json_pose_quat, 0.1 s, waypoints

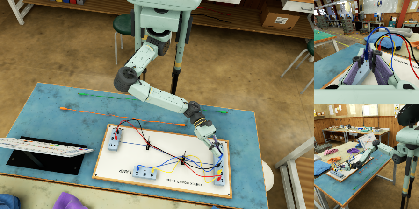R 789 368 900, 81 58 -11, 58 -81 0, 11. Base. Camera 1247 90 1860, -58 -3 -82, -14 99 5
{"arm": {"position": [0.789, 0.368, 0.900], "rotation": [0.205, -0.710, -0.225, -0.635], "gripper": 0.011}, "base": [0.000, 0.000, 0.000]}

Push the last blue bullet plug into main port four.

{"arm": {"position": [0.789, 0.369, 0.897], "rotation": [0.206, -0.710, -0.226, -0.635], "gripper": 0.000}}
